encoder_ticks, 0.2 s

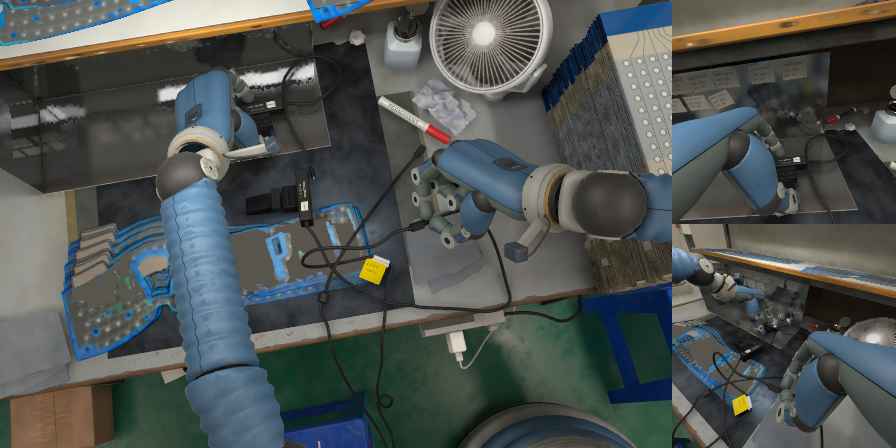R joints 100 -1 81 74 82 51 -106, 697 301 117, -20 35 -91, 96 28 -11, 0, tips 27 62 177, 33 86 180, 11 72 101, -19 70 90. L joints 100 43 52 43 -39 -33 1, 957 560 42, 14 -37 -92, -97 -25 -5, 47, tips 26 -24 198, 26 -124 200, 11 -70 119, -18 -64 106. Torso joints 97. Camera 495 495 1066, 23 -4 -97, -18 -98 0
3191,2040,2974,2891,2980,2633,844,0,27,62,177,33,86,180,11,72,101,-19,70,90,3187,2535,2645,2536,1610,1670,2058,47,26,-24,198,26,-124,200,11,-70,119,-18,-64,106,97

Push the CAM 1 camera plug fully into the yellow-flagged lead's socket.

3211,2021,2992,2863,3006,2655,825,0,30,72,172,35,76,174,11,72,101,-19,69,90,3275,2592,2595,2656,1573,1704,2101,31,27,-36,198,27,-112,200,11,-70,120,-18,-64,106,97
